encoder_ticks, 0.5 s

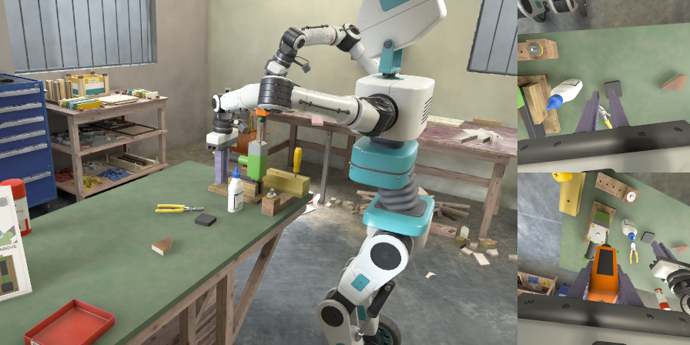R joints 130 -3 -103 78 110 -76 68, 488 96 1137, 41 7 -91, -16 99 0, 42. L joints 111 50 -123 90 -76 74 -144, 503 321 913, 1 0 -100, -3 100 0, 19. Torso joints 357. Base. Camera -213 1430 1429, 43 -83 -35, -88 -48 5
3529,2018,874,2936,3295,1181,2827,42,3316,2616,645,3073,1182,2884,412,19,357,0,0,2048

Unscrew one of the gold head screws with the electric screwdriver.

3522,2016,864,2944,3286,1193,2833,32,3449,2642,695,3177,1242,3018,455,19,356,0,0,2048
